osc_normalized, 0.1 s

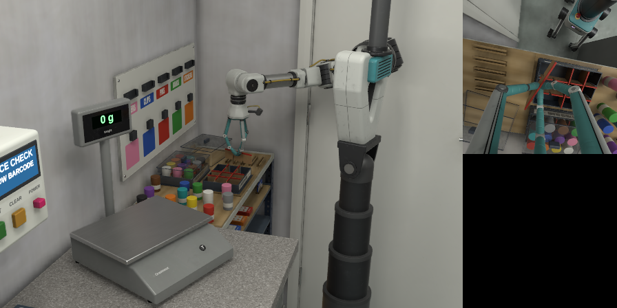R 550 -153 106, 0 0 -100, 4 100 0, 0, tips 0 -7 199, 4 4 199, -5 3 199. Base. Camera -602 1605 878, 52 -78 -35, -83 -56 0

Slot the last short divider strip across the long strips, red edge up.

[0.005, 0.065, -0.004, 0.003, -0.004, 0.111, 0.81, 0.000, 0.000, 0.000, 0.000, 0.000, 0.000, 0.000, 0.000, 0.000, 0.000, 0.000, 0.000]
